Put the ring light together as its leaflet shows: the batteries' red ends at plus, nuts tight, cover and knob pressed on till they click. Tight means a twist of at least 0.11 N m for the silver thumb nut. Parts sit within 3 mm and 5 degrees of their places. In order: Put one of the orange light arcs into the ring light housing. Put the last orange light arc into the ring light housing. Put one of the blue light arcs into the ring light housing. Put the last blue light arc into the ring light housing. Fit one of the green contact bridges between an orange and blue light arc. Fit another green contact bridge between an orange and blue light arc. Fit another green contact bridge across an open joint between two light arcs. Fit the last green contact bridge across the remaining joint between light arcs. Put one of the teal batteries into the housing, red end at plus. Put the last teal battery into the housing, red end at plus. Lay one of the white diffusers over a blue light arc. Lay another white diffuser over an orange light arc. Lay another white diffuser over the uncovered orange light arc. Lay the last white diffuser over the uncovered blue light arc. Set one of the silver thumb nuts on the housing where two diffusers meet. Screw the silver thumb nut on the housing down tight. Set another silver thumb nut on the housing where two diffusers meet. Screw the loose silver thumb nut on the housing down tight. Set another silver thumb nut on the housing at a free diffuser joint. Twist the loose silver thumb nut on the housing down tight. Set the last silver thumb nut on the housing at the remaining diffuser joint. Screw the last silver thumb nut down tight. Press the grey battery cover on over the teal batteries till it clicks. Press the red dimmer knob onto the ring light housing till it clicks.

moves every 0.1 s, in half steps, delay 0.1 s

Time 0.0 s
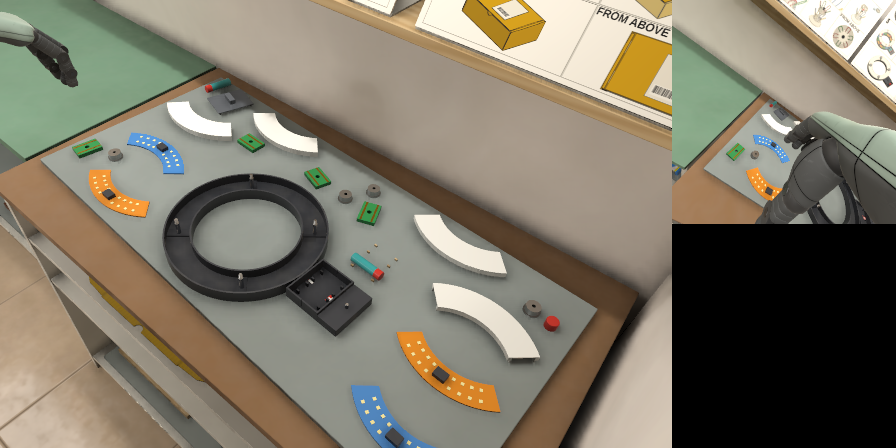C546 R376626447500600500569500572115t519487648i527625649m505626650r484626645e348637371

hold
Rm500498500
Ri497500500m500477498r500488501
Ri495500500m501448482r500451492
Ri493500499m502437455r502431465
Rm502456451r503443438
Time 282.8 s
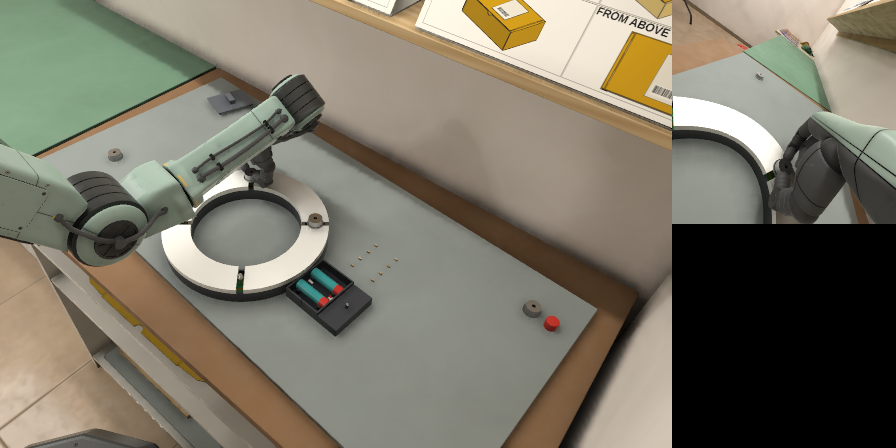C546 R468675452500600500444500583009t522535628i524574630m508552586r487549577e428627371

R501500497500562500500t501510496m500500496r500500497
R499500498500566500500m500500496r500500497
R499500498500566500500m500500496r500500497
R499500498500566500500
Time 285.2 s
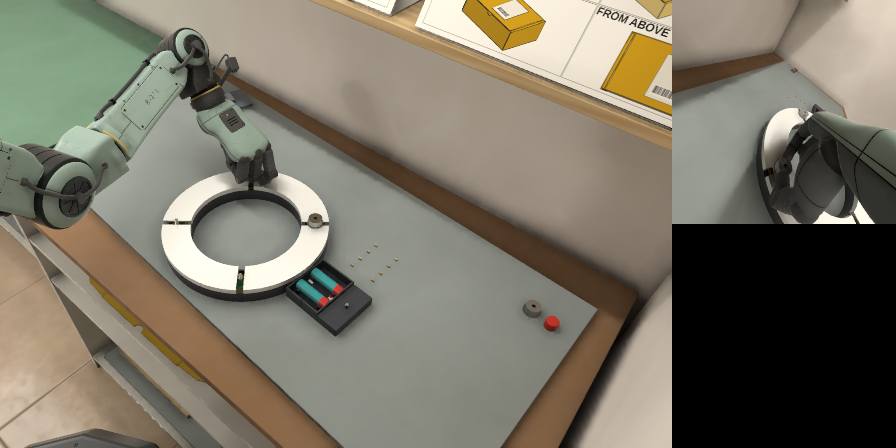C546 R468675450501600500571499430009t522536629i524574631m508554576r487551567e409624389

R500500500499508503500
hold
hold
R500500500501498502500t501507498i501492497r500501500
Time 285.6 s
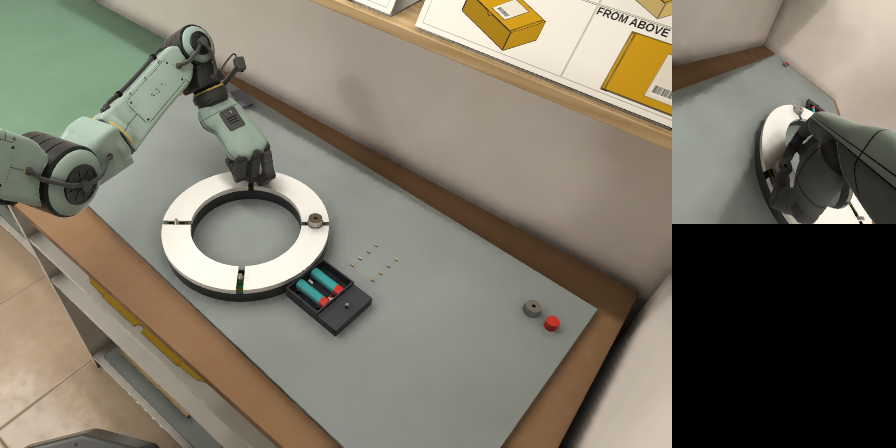C546 R467675450500600500569500427009t522536629i524574631m508554576r487551567e409623390

Rt500502499i500498499r500501500
R500500500500496500500t500499500i500501500r500499500
R500502500500492500500r500499500
R500500500500480500500t500499500i500501500
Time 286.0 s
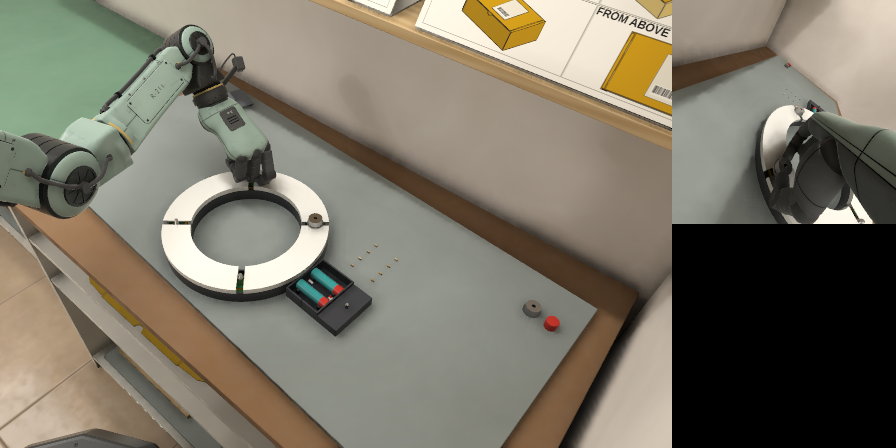C546 R467675450500600500572500430011t522535629i524576631m508554576r487551567e409624389

R502500499500464500500t500499500i500501500
R502500499502448499500t500496501i500503500
R502500499502438499500t500495501i500503500
R502500499500434500500t500497500i500504500m500499503r500499502
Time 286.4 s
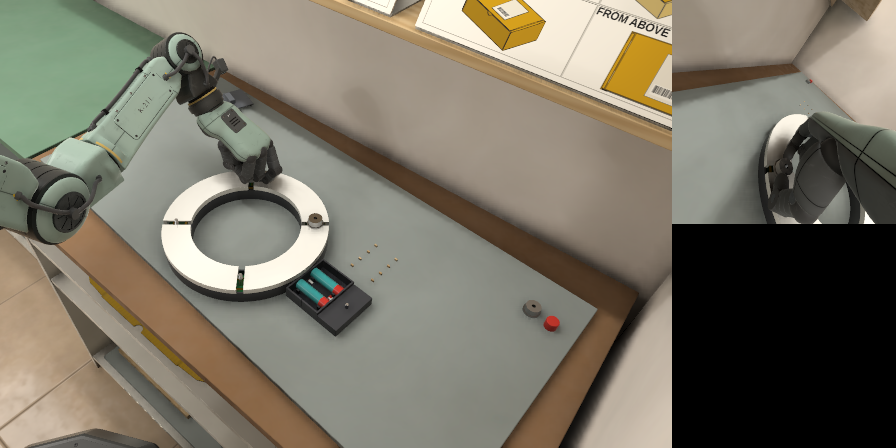C546 R468675450500600500592500461016t522531630i524578631m508555576r487551567e405631379

R502500499500434500500t500501499i499502500m500498508r500499506
R502502499502434499500m500498509r500497507
R503502501502434499500m500499508r500499507
R503500501502434499500m500500506r500500506
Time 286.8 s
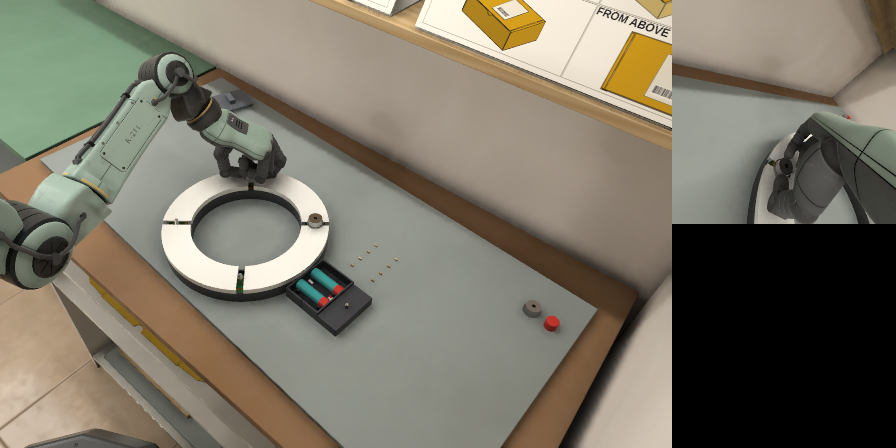C546 R468675450500600499600500505015t522531629i523580631m508552584r487548574e402637370

R503500501502434499500
R503500501503434501500r500500503
R501500502501434502500
R501500502503434501500
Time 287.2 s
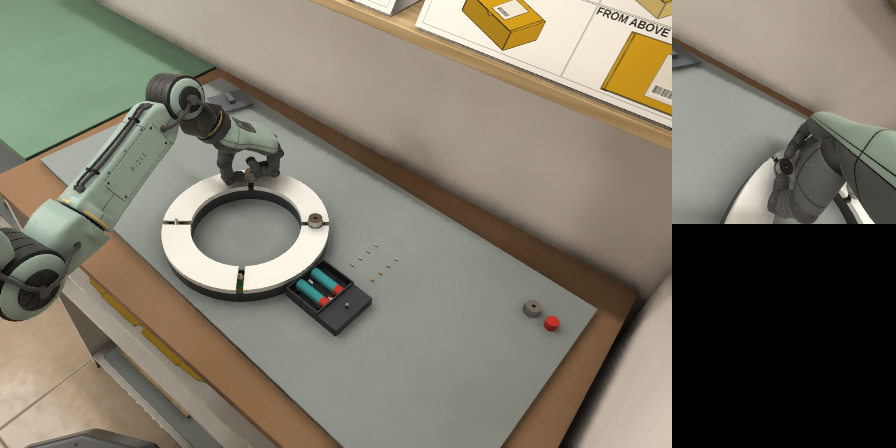C546 R469675450500600499584500554015t522532629i523580631m508552589r487549579e402640360

R501500502503436501500
R503500501501436502500
R503500501501436502500
R501502502501436502500
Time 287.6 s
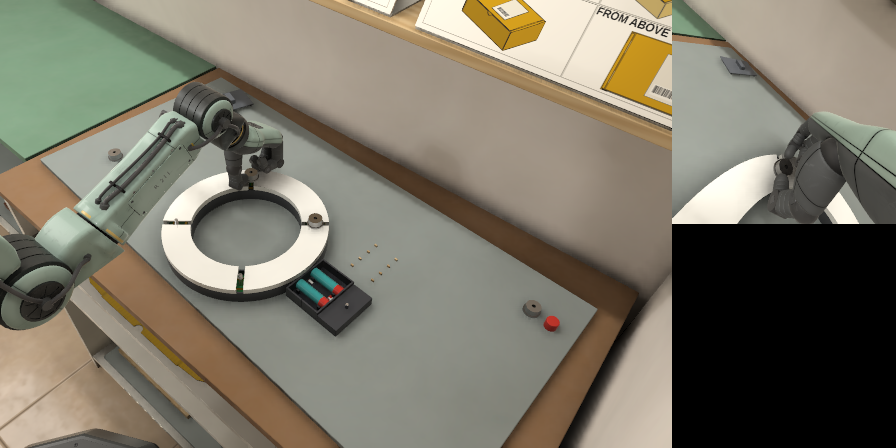C546 R469675451501600499542500591015t522532629i523580631m508552589r487548580e407640358

R499500503501434502500
R499498503501434502500
R501500502501434502500
R501500502501434502500
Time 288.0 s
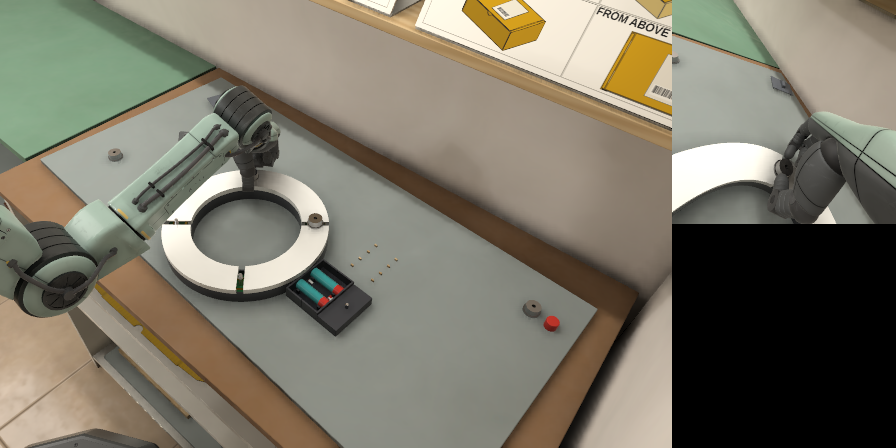C546 R469675451501600500492500600015t522532629i523580631m508552589r487548580e416636362

R499500503499434503500
R498500501499432503500
R498498501499434503500
R500498500499448503500
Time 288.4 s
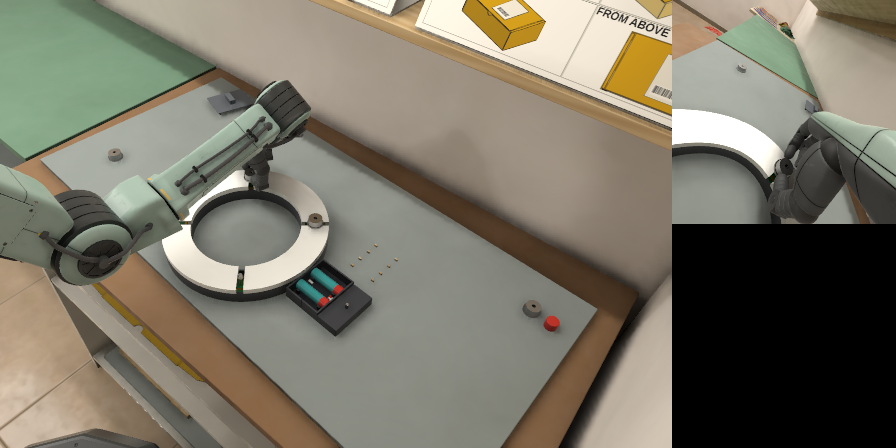C546 R468675451501600501444500583015t522532629i523580631m508552589r487548580e427628370

R500498500499466503500
R498498501499482503500
R498498501
hold
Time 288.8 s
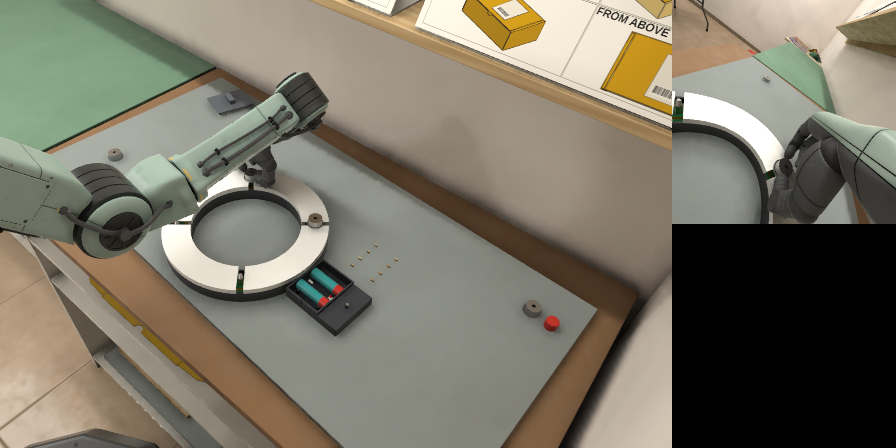C546 R468675452500600500431500572015t522532629i523580631m508552589r487548580e431624374

hold
R500500500500502500500t500501500i500498500
R500500500500504500500t500505500i501495500
R500500500500504500500i501494500
R500500500500504500500t500499500i501494500
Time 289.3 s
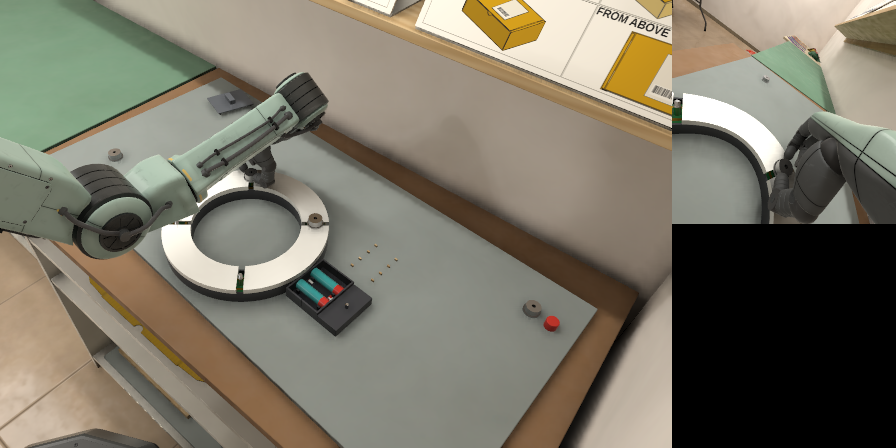C546 R468675452500600500433500574011t522534629i524576631m508552589r487548580e431624374

R500500500i500497500
R500500500499504498500t501505498i501494497m500500499r500500499
Rt501513495i502489494m500500496r500500496
R502500499500506500500t502517493i503485491
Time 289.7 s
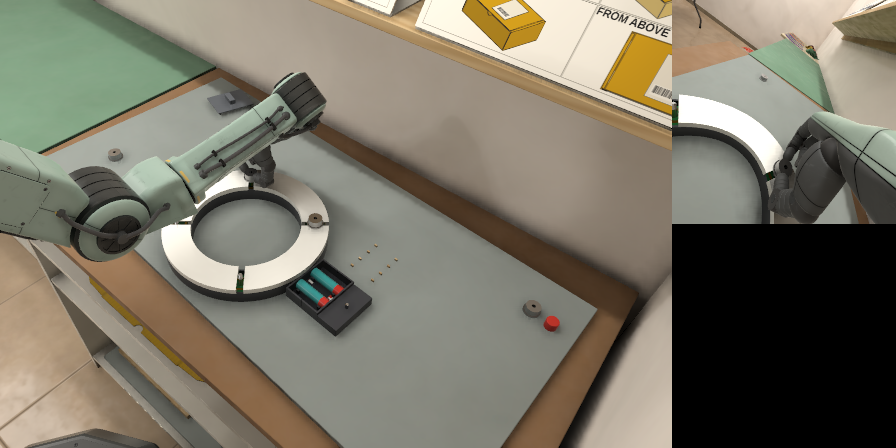C546 R468675452500600500434500575010t522534629i524575631m508552587r487548578e430625373

R501500497500520500500m500500496r500500496
R501500497500536500500t501516493i503483491m500500496r500500497
R499500498500550500500m500500496r500500497
R501500497500560500500t501516493m500500496r500500497
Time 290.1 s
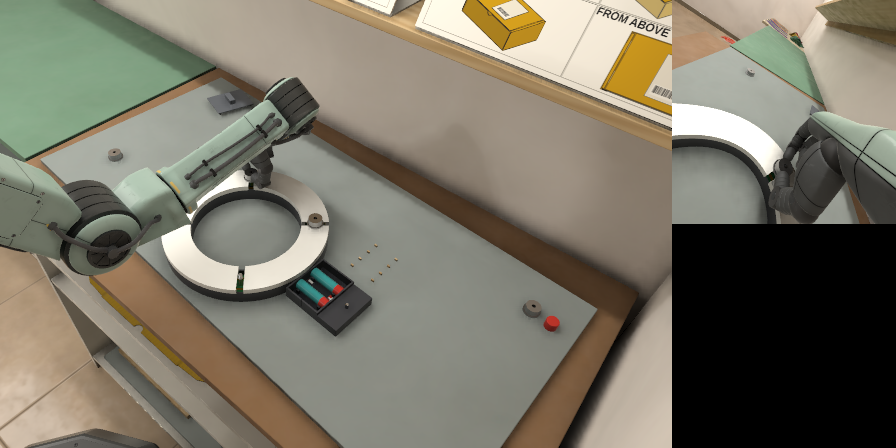C546 R469675451500600500456500590008t522536628i524574630m508552582r487549573e425630368

R501500497500564500500m500500496r500501497
R499500498499566498500m500500496r500501497
R499500498499566498500
R499500498500564500500m500501498r500501498
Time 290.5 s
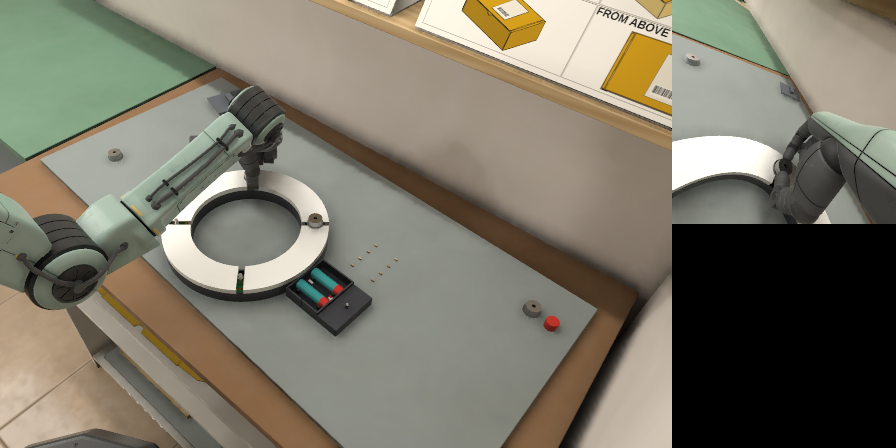C546 R469675451500600500504500600008t522536629i524574631m508552577r487550570e414637361

R499502498500564500500
R499502498499566498500m500501499r499501498
R499500498497566499500
R497500499498564501500
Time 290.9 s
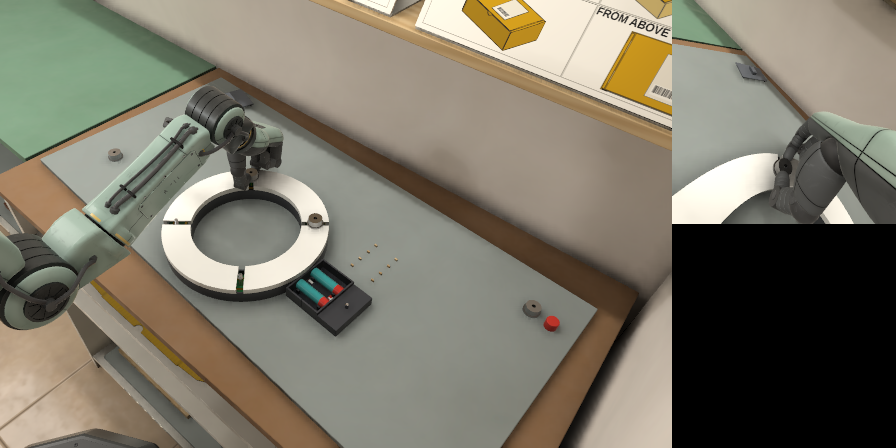C546 R469675451500600501547499588009t522536629i524574631m508554576r486551568e407640357

R497500499500564500500
R497502499497566499500
R497500499497566499500
R497500499498564501500
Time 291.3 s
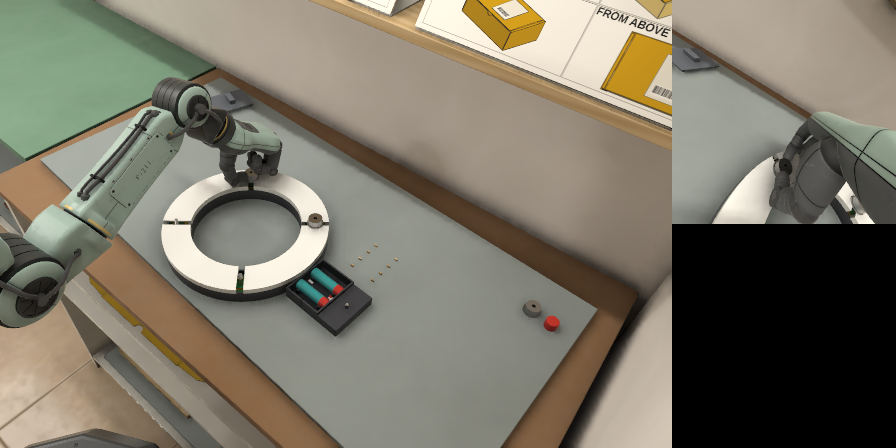C546 R469675450500600501587499549009t522536629i524574631m508554576r486551567e402641360

R497502499498564501500
R497502499498566501500
R497502497498566501500
R497502499498566501500
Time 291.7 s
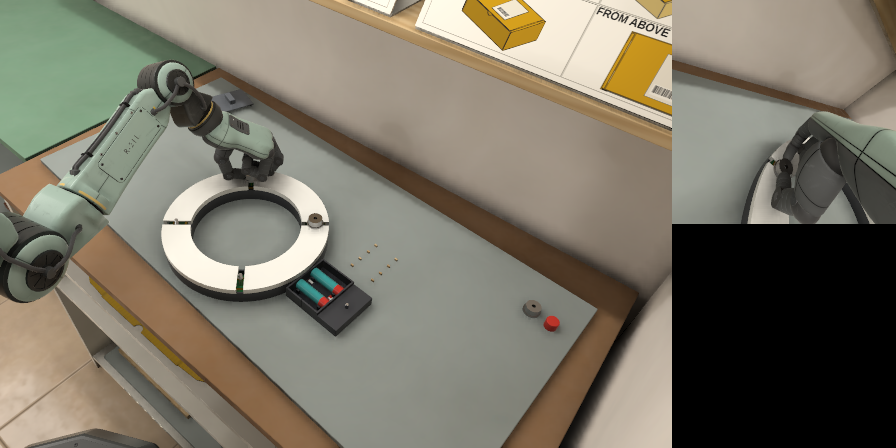C546 R468675450501600501600499502008t518536629i524574631m508554576r486551567e402637369

R497500499499566503500
R498500501499562503500t507515493r500501500
R499500503498548501500
R499500503498530501500
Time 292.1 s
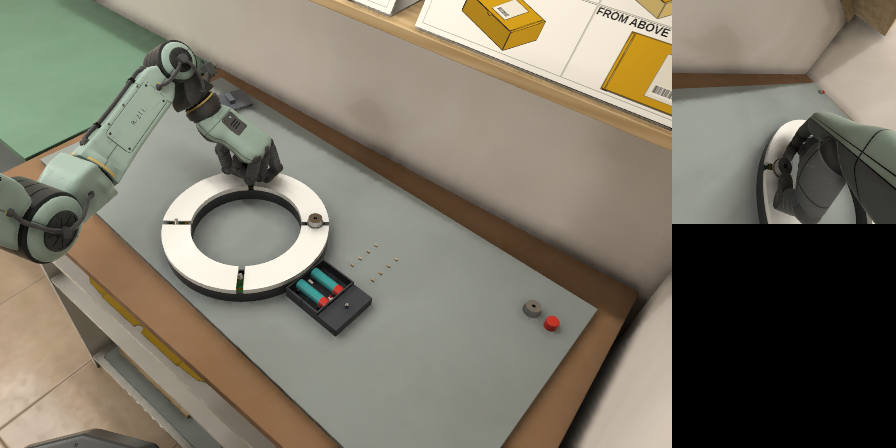C546 R468675449501600501591499458008t517536628i524573630m508554576r486552567e405631380

R499500503499516503500
hold
hold
Rt506512495i502488495
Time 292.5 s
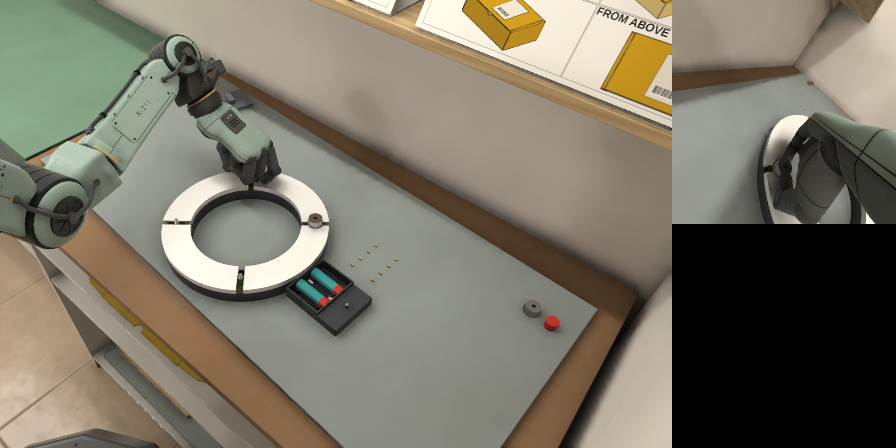C546 R468675449500600500588500452008t518537628i524574630m508554576r486552567e406630382

Rt502504499i501496499
Rt500499500i500501500
hold
Rt501499500
R500500500500500500500t501499500i500501500
Rt500496500i499503500
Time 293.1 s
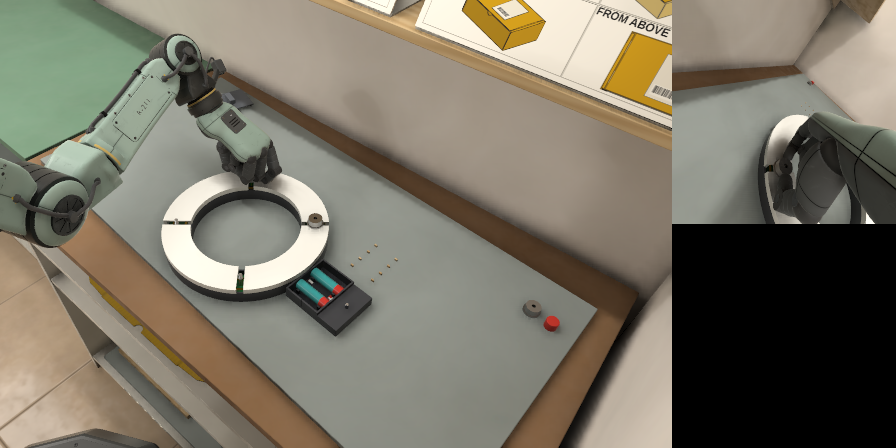C546 R468675450500600500588500452010t517535629i524576630m508554576r486552567e406630382

Rt500495500i499504500
hold
Rt502500500i500503500m500499506r500498505
Rt504502500m500498509r501497508
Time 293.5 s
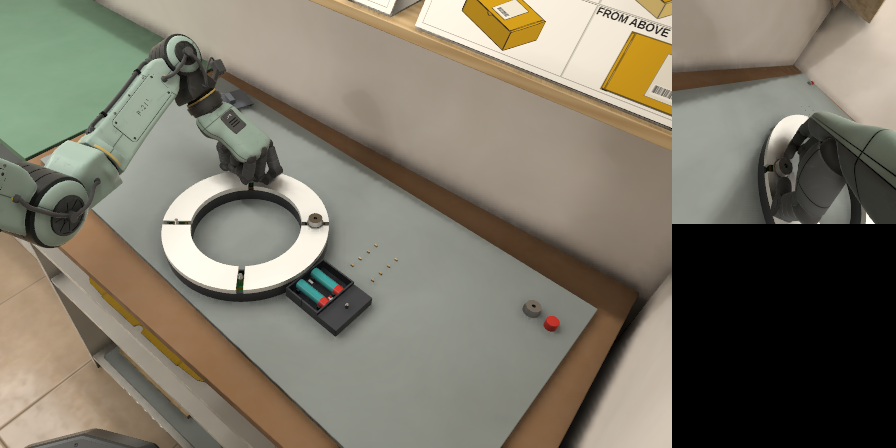C546 R468675450500600500588500452017t517530629i523579631m508554576r486552568e406630382

Ri500501500m500498509r501497508
Rm499500507r500499506
Rt501500500m499501505r500500504
Rt501500500m500501503r500500503
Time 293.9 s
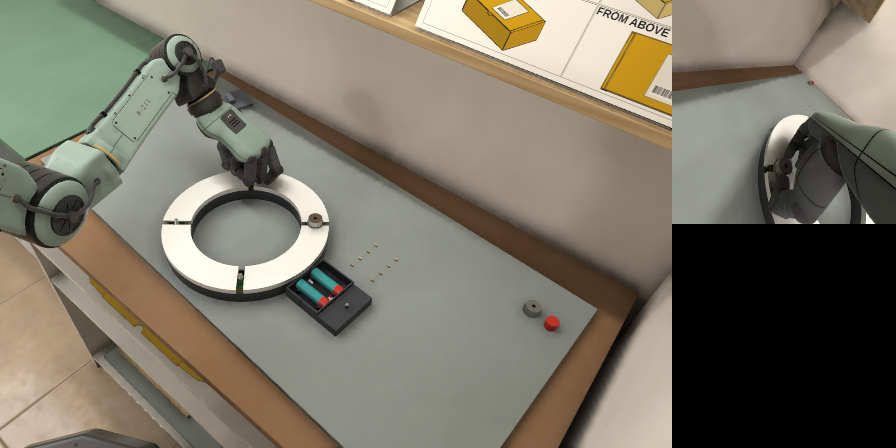C546 R468675450500600500588500452015t521532629i523581631m508552588r486548578e406630382

R500498500t501498500i500502500
R500492500t501497500i500503500
R502484499
R511478494
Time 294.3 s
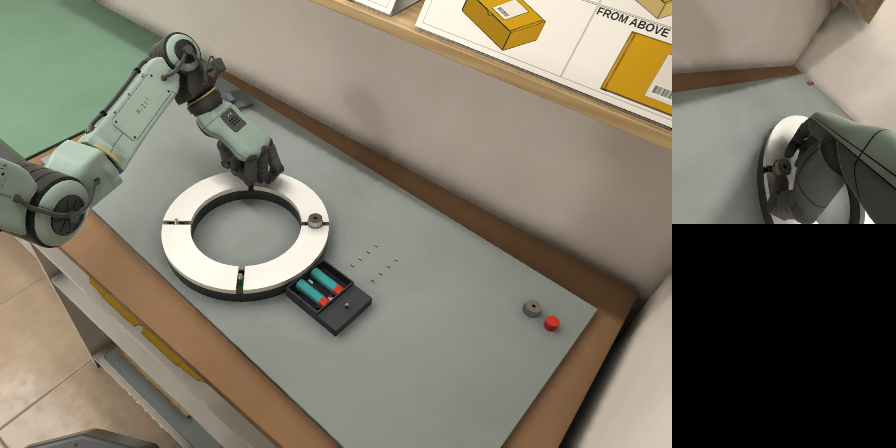C546 R468673450500600500588500452019t522530629i523583631m508552589r487548579e406630382

R527476486502498499500
R554484469504494499500
R581494454504492499500
R600500443504490499500
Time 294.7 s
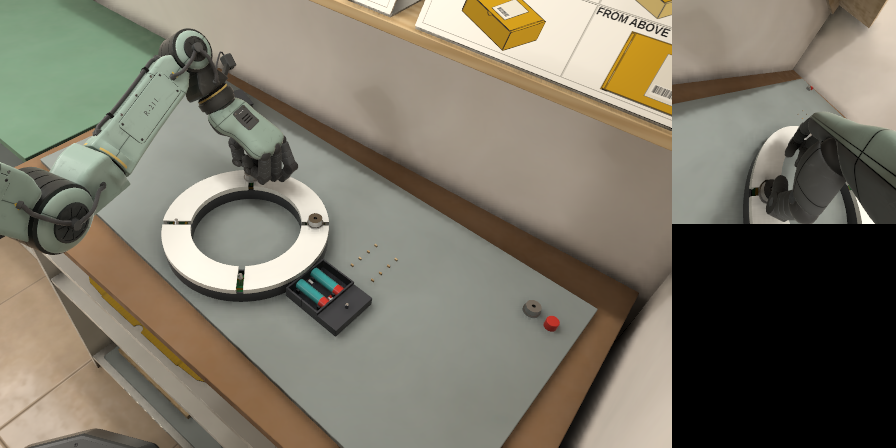C546 R479670443501600502590500455019t523529629i523584631m508552589r487548579e410631378

R609502437506488498500
R611500437507488495500
R611500437507490495500
R611500437507490495500
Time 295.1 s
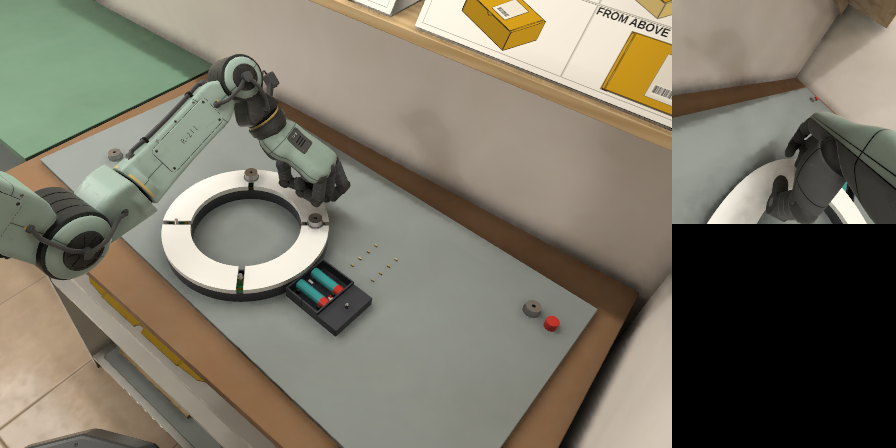C546 R504670430502600507593501464019t523529629i523584631m508552589r487548579e418632370

R613500436507488495500
R613500436507488495500
R613500436507490495500
R611500437507490495500
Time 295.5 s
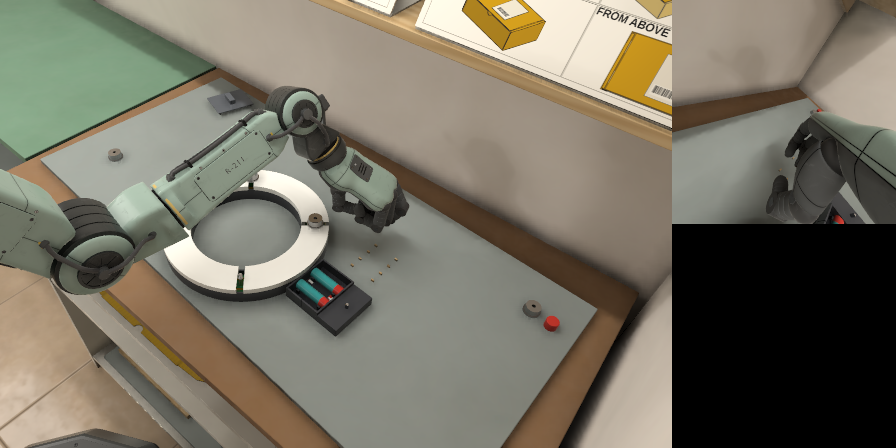C546 R529670416503599511596501472019t523529629i523584631m508552589r487548580e429630363

R613500436507488497500
R611500438507488497500
R606498441505490496500
R588498450505492496500
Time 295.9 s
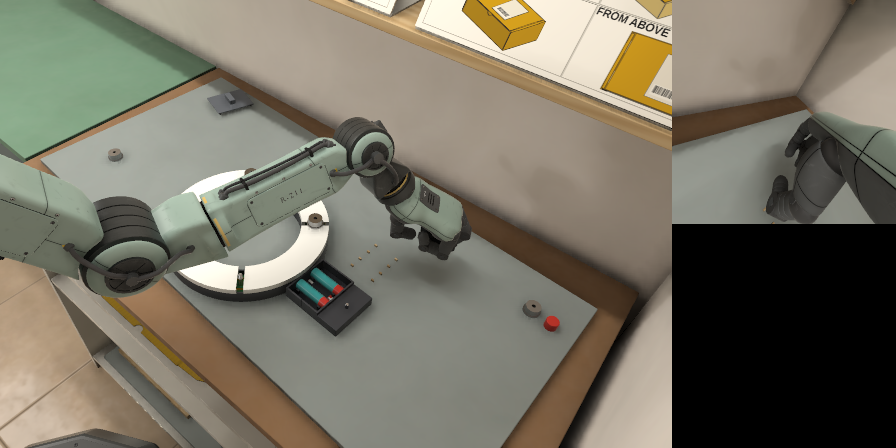C546 R553670402502599516598501481019t523529629i523584631m508552589r487548580e444622358

R567498462505494496500
R541500478
R520500490502498499500
hold
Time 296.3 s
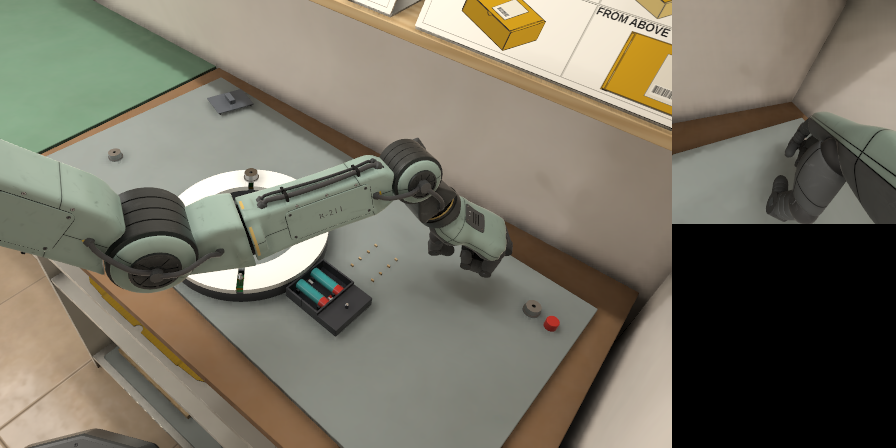C546 R564670396502598518599501484019t523529629i523584631m508552589r487548580e451617356

hold
hold
hold
hold
hold
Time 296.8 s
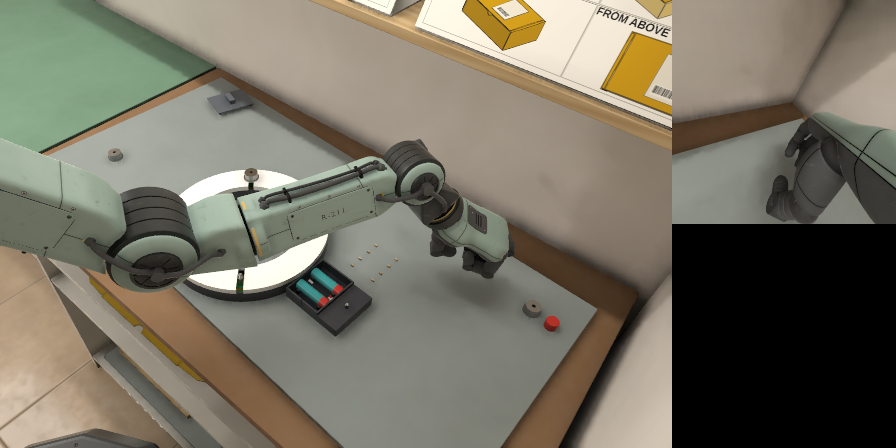C546 R564670396503598518599500484019t523529629i523584631m508552589r487548580e451617356

R500498500e500508500
Re500514500
Re500516500
Re500518500
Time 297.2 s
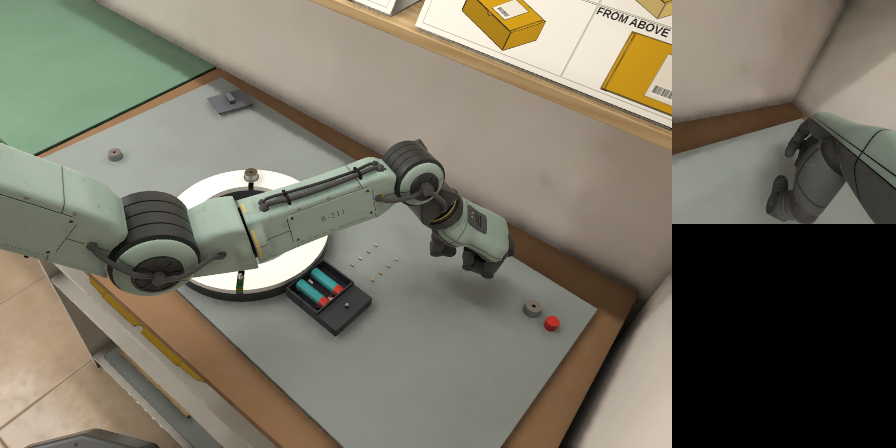C546 R564670396503598518599500484019t523529629i523584631m508552589r487548580e451619356

Re501522502
Re503526501
Re503530501
R500498500500500500500e503532503
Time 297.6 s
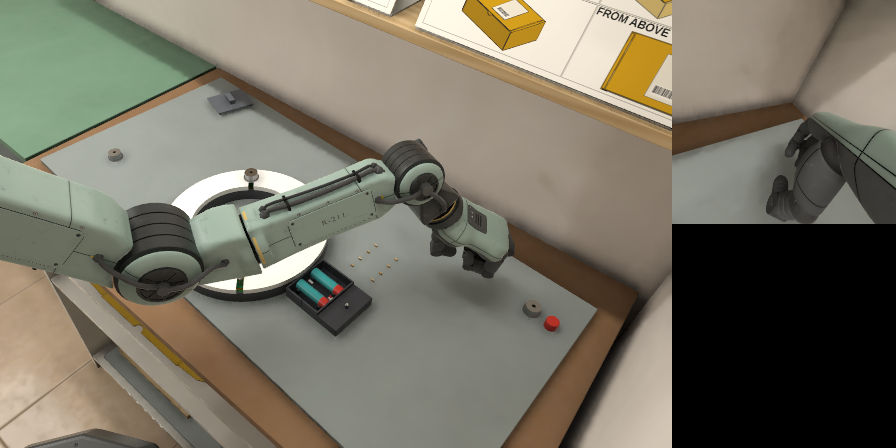C546 R564670396503598518599500484019t523529629i523584631m508552589r487548580e452625356

Re505532502
Re505532502
Re508532503
Re508532503
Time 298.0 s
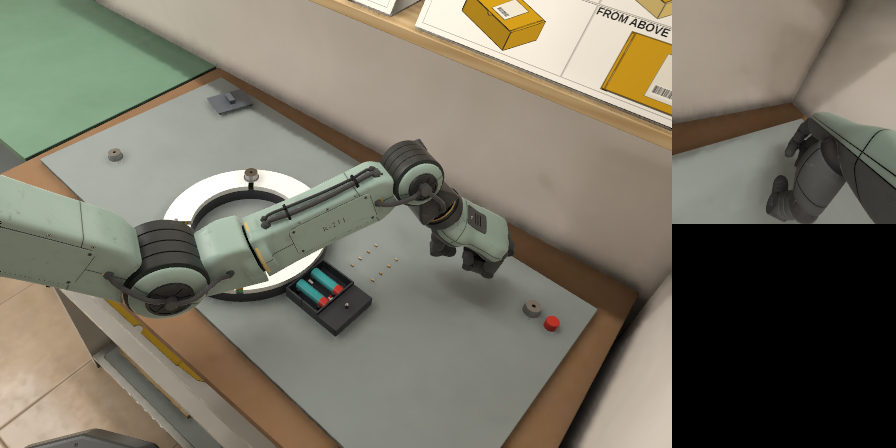C546 R564670396503598519599500484019t523529629i523584631m508552589r487548580e453633356

Re508532503
Re510530503
Re510530503
Re510530505
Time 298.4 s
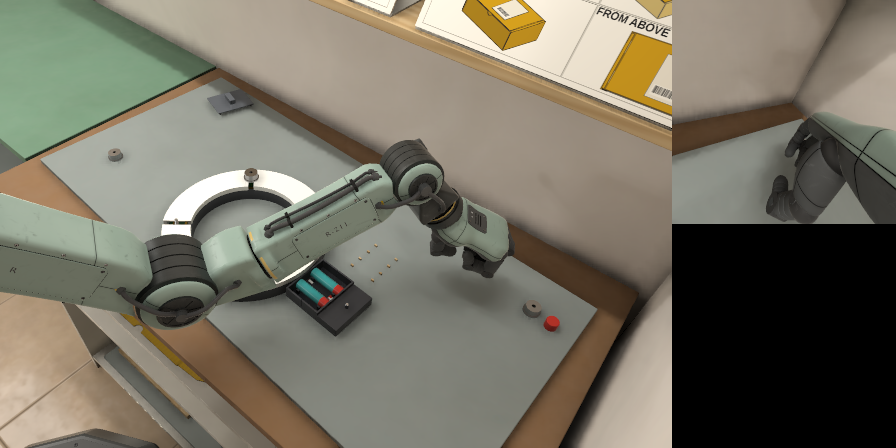C546 R564670396503598519599500484019t523529629i523584631m508552589r487548580e455640357

R500500500e510530505
Re510528505
Re510526505
R500500500e510522503
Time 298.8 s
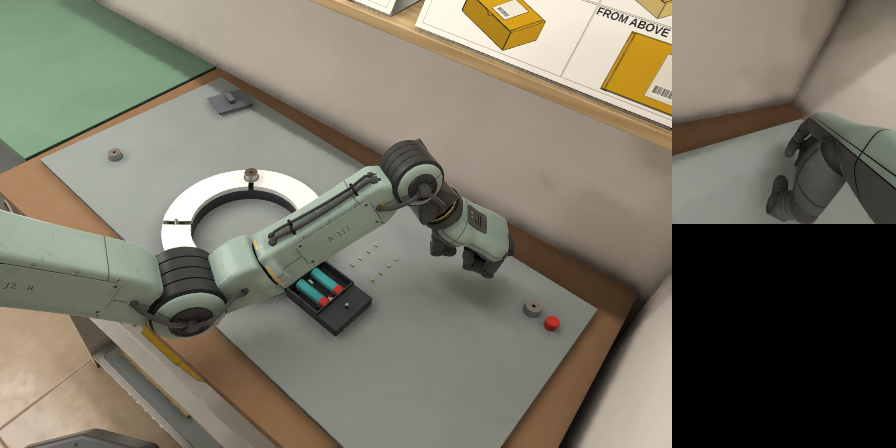C546 R564670396503598518599500484019t523529629i523584631m508552589r487548580e457647358

Re508518503
R500502500e505514502
Re505514502
hold
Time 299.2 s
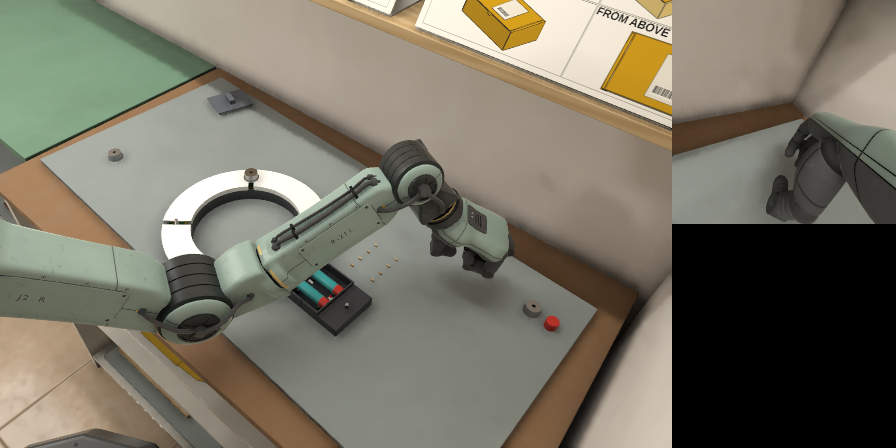C546 R564670396503598519599500484019t523529629i523584631m508552589r487548580e458650358

Re503508501
hold
hold
hold
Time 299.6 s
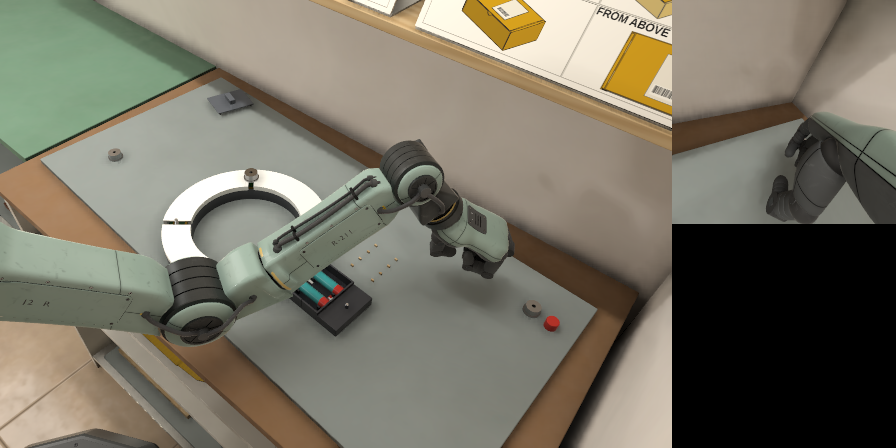C546 R564670396503598519599500484019t523529629i523584631m508552589r487548580e459651359

hold
R507502497
R520502490502498499500
R546500474504496499500
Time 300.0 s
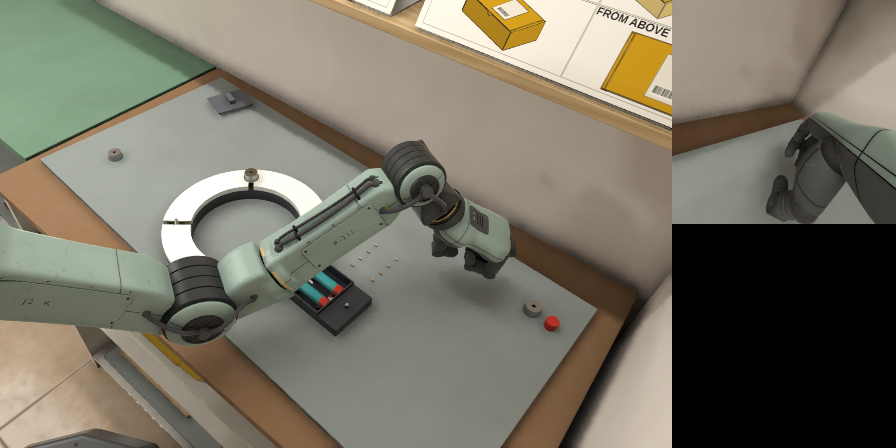C546 R566670395503598519599500485019t523529629i523584631m508552589r487548580e460650358

R570502459504494499500
R578500453504492500500
R575500456504492499500
R568500459505494496500
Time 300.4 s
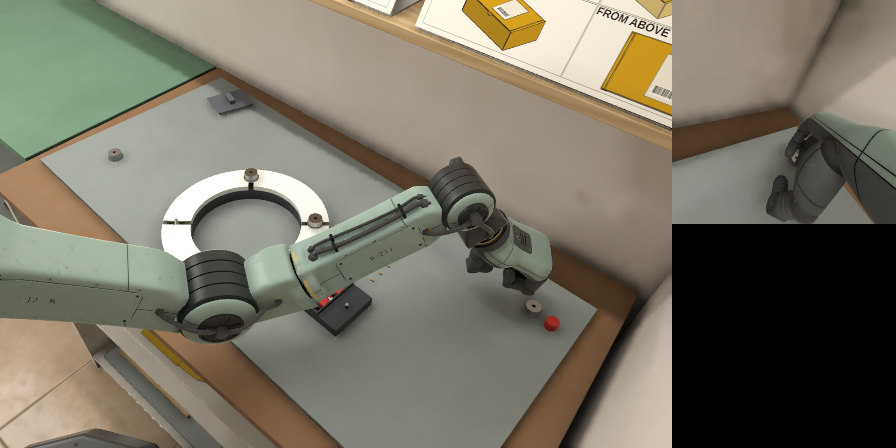C546 R582670386501598522600501491019t523529629i523584631m508552589r487548580e470638352

R556508466506496498500
R548516473504496499500
R533524481
R516528492
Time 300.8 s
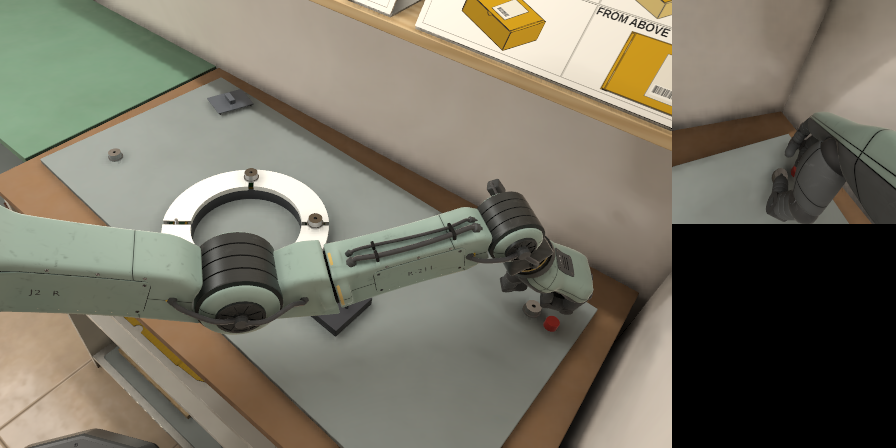C546 R592674381500597524600501494019t523529629i523584631m508552589r487548580e477625348

R506522498
R502512499
hold
hold
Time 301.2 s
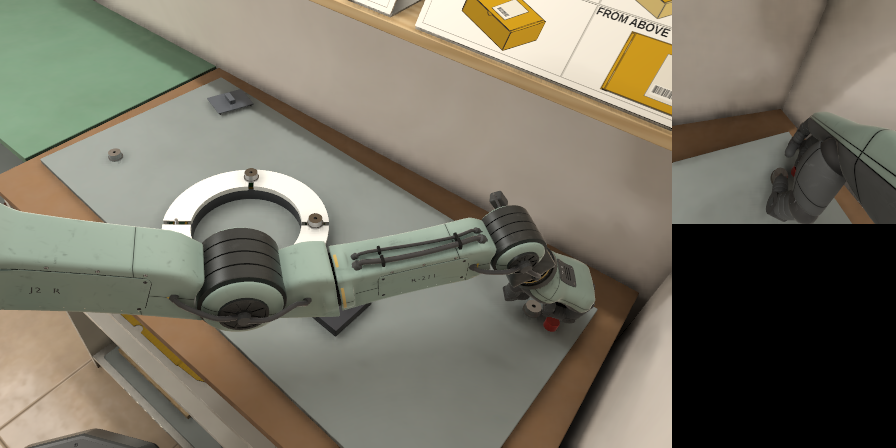C546 R593677380501597524600500494019t523529629i523584631m508552589r487548580e477625348

hold
R498510501
R499520498
R499528498
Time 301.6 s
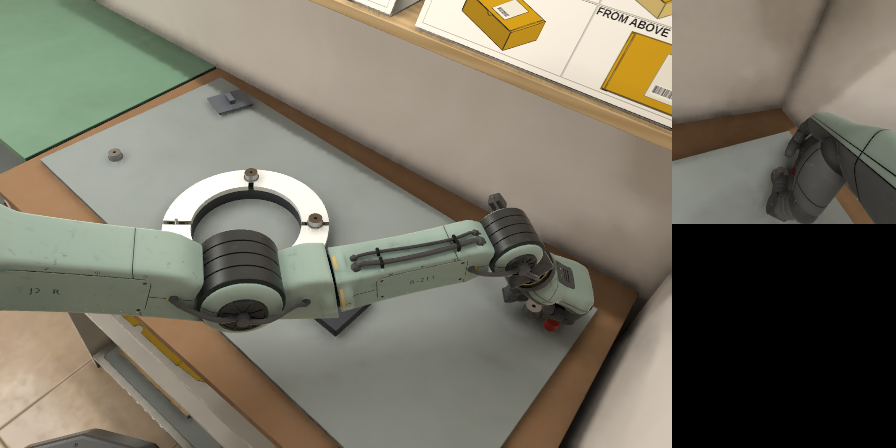C546 R593679380501597524600500494019t523529629i523584631m508552589r487548580e477626348

R499528498
R499522498
R500512500
R500504500
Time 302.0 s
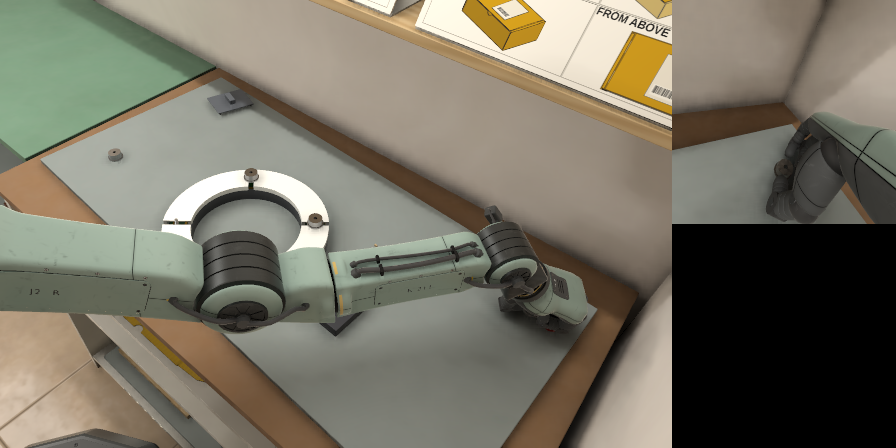C546 R593684380501597524600500494019t523529629i523584631m508552589r487548580e477626348

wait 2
Rt500502500i500498500
Rt500505500i500495500
Ri500495500
Ri501495500
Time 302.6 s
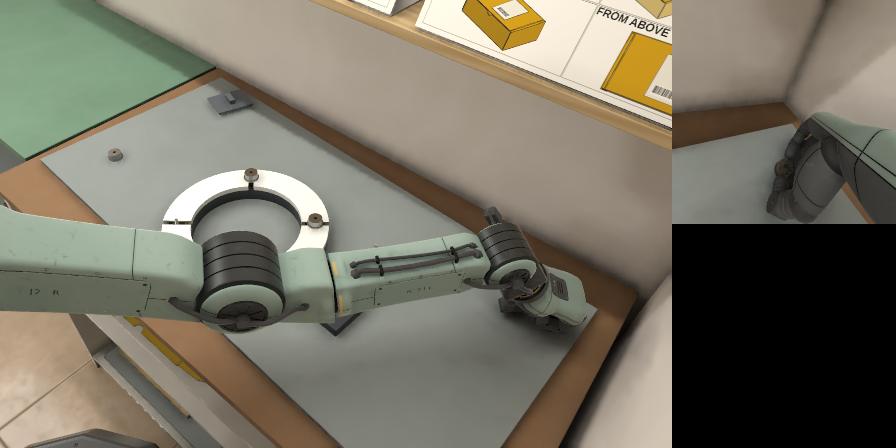C546 R593684380501597524600500494015t523532629i523580631m508552589r487548580e477626348

Ri501495500
Rt500501500i501495500
Rt500499499i500499499
Rt500502498i500497498m500500498r500501498
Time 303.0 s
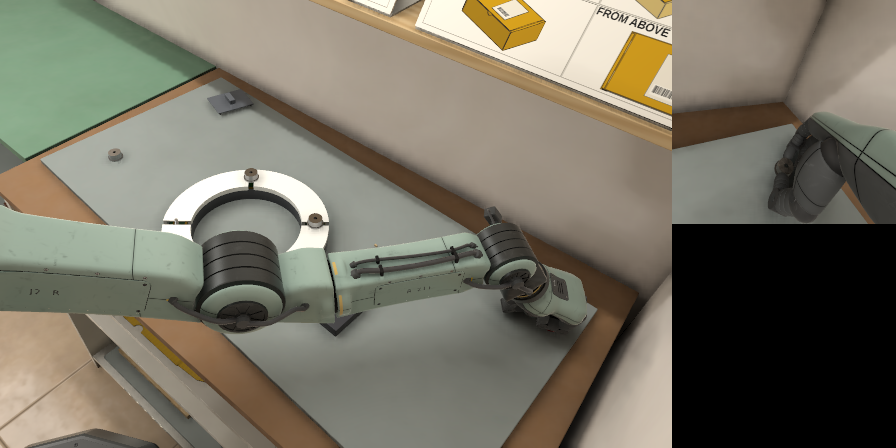C546 R593684380501597524600500494012t522533629i524576631m508552589r487548580e477626348

Rt501506498i501495497m500500496r500500496
Rt501506498i501494497
R500498500t500507498i501492497m500500496r500500497
R500490500m500500496r500500497
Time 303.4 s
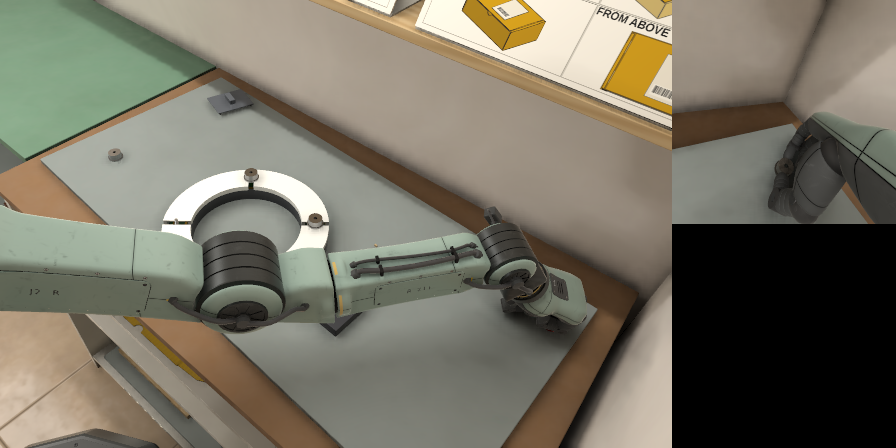C546 R593684380501597524600500494011t523534629i524577630m508553585r487548576e477626348

R498478501500498500500m500500496r500500497
R494456500500496500500t501507497m500500496r500501497
R487438501500492500500m500500496r500501497
R469442503500482500500
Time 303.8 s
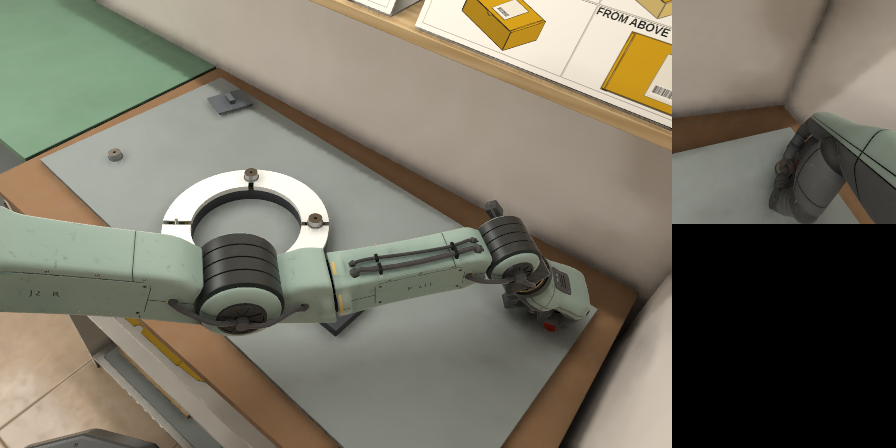C546 R592677380501597524600500496011t522534629i523576631m508553580r487549572e476628347

R451462506500472500500m500501497r500501497
R441482507501466502500
R438494511501464502500
R445500508501468502500r500502499
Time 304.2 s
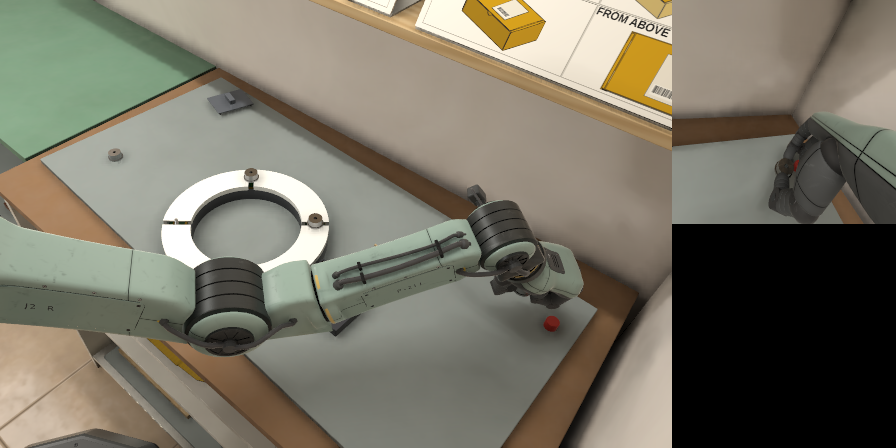C546 R581670381497597523599499517012t522534629i523576631m508554576r487550569e471639344

R457502506501474502500
R474500504501484502500
R488500502501492504500
hold
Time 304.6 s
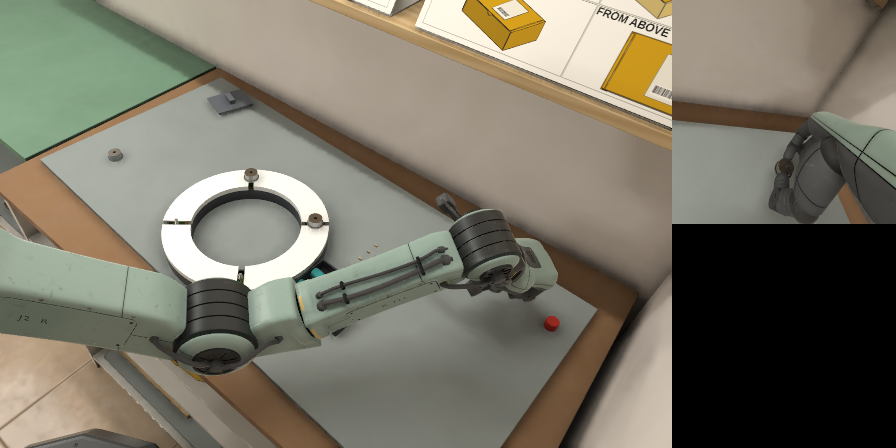C546 R573670382494597523595499532012t522534629i523576631m508554576r487552568e469643343

hold
hold
hold
R498502501
Re496498500
